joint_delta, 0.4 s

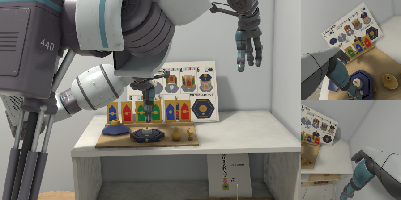R joints -10 135 24 124 72 -40 78, 664 -258 328, 0 0 -100, 100 0 0, 119, tips 21 -14 152, 30 130 154, 6 130 154. L joints 56 30 -42 114 6 -103 67, 714 154 110, 8 4 -100, -88 -46 -9, 119, tips 21 14 152, 30 -130 153, 6 -126 155. Torso joints 487. Base. Camera -665 -644 513, 85 49 -21, 49 -87 -4

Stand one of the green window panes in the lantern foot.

Rt500500500i500500500m500500500 L514501512500513490487484t500491502i500514501m500510500 B500500500
